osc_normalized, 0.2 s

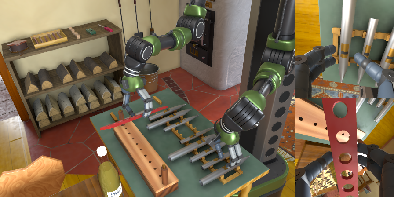R 597 143 199, 0 56 -83, -70 59 40, 37, tips 0 -27 145, 12 27 146, -12 27 146. L 365 358 73, -2 10 -99, 14 -99 -10, 31, tips 0 25 145, 12 -23 147, -12 -23 147. Base. Camera 781 863 767, -24 -79 -56, -93 35 -8

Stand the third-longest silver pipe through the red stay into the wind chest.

[0.038, 0.046, -0.039, -0.167, -0.073, 0.278, 0.65, 0.000, 0.000, 0.000, 0.000, 0.000, 0.000, 0.000, 0.000, 0.000, 0.000, 0.000, 0.000, 0.000, 0.000, 0.000, 0.50, 0.000, 0.000, 0.000, 0.000, 0.000, 0.000, 0.000, 0.000, 0.000, 0.000, 0.000, 0.000]
